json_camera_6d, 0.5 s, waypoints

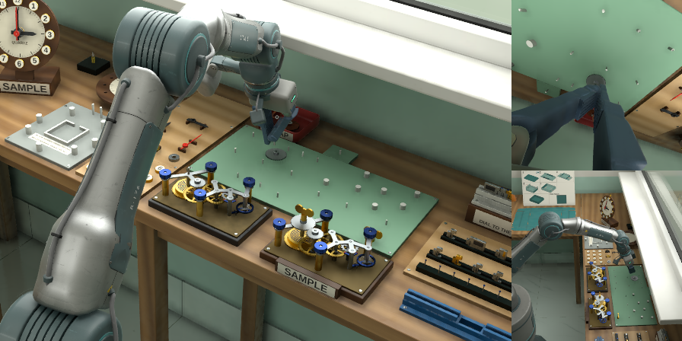R 32 -69 1679, 13 63 77, -90 -25 37, 0. Base. Camera 934, 5 -82 -56
{"arm": {"position": [0.032, -0.069, 1.679], "rotation": [-0.424, 0.735, -0.529, -0.895, -0.254, 0.366], "gripper": 0.000}, "base": [0.000, 0.000, 0.000]}

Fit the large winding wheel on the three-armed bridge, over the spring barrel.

{"arm": {"position": [0.048, -0.072, 1.704], "rotation": [-0.369, 0.779, -0.507, -0.915, -0.210, 0.344], "gripper": 0.000}, "base": [0.000, 0.000, 0.000]}
